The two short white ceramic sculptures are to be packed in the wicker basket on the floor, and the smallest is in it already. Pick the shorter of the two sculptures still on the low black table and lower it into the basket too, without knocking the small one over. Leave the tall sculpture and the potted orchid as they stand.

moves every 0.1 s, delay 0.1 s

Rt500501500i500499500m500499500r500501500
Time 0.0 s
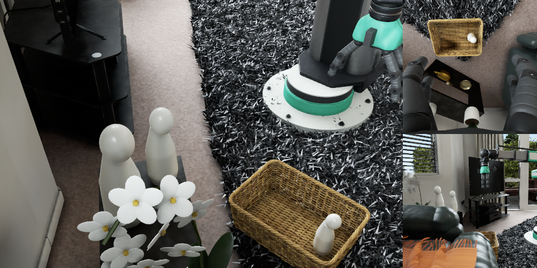C541 R588634449500600500573500432126t518426647i518574647m482574647r482426647e592573474

R493500500500501500500t500509500i500491500m500491500r500509500
R482500499500503500500t500512500i500488500m500488500r500512500
R469500498500505500500t500511500i500489500m500489500r500511500
R458500498500507500500t500507499i500490499m500490499r500510499
R451500498500508500500t500506500i500489500m500489500r500511500
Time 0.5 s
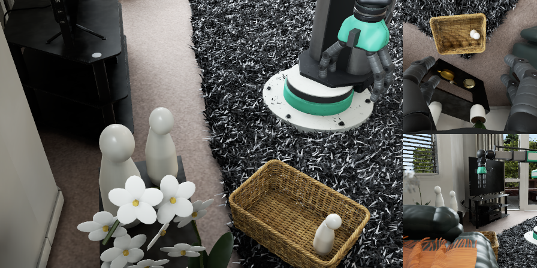C541 R575634448500600500568500427103t518440647i518559647m482559647r482441647e580573473

R449500498500508500500t500505500i500489500m500489500r500511500
R449500498500508500500t500506500i500495500m500495500r500505500
R449500498500508500500t500507500i500496500m500496500r500504500
R449500497500508501500t500500501i500495500m500495500r500505500
R449500497500508501500t500511500i500477498m500477498r500523498
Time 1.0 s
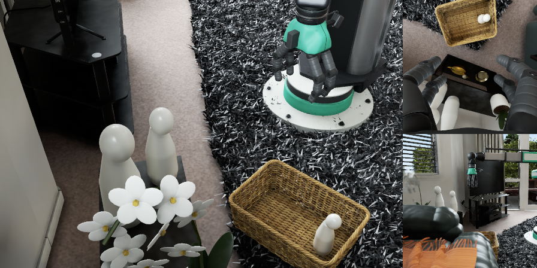C541 R550634447501600500557500418084t518449647i518549647m482549647r482451647e560573471

R449500498500508501500t500503500i500499500m500499500r500501500
R450500498500508500500t500508499i500495500m500495500r500505500
R450500498500508500500t500498499i500511500m500511500r500489500
R449500498500508501500
R450500498500508501500t500497500i500507500m500507500
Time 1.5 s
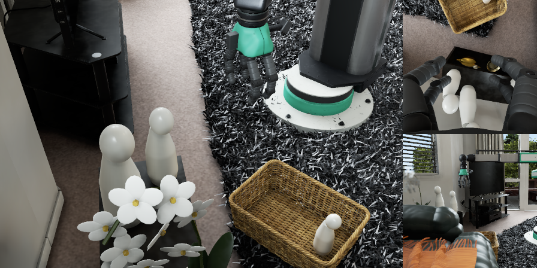C541 R521634445500600500544500410073t518454646i518543647m482543647r482457647e534573468

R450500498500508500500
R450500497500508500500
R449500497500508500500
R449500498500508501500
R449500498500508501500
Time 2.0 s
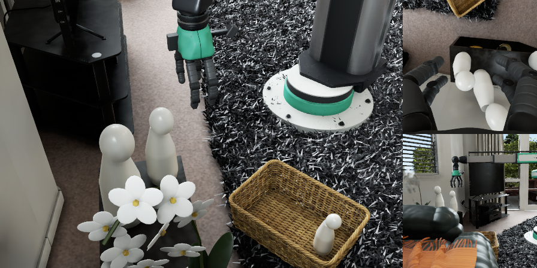C541 R493634443501600500529500404080t518452647i518548647m482548647r482453646e508573464

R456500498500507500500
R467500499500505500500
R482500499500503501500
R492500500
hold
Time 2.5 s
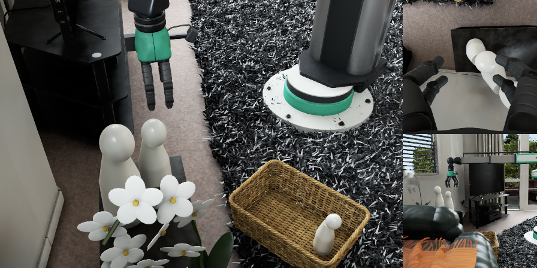C541 R475634442500600500520500402080t518452647i518548647m482548647r482453646e490573462

hold
hold
hold
R500500494500497500500
R498500488500494500500
R497500482500491500500
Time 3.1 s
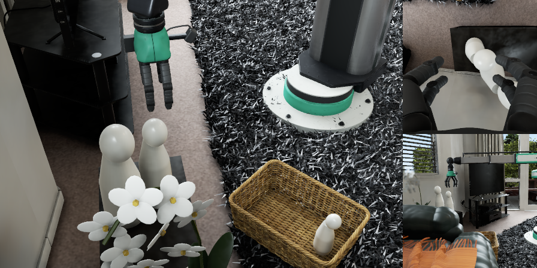C541 R475634440500600500523500403080t518452647i518548647m482548647r482453646e489573461

R496500478500488500500
R497500480500489500500
R498500486500493500500
R500500493500496500500
R500500498
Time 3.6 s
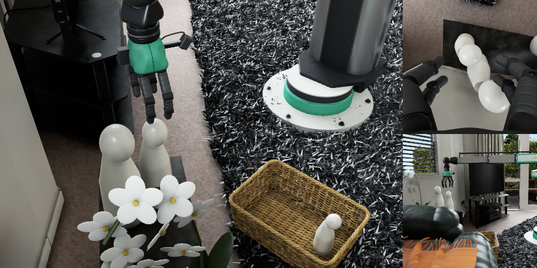C541 R473634431500600500539500408080t518452647i518548647m482548647r482453646e487573452

hold
hold
R500502500
R500508500e499508501
R500517500e499516501
R500524500e500521501
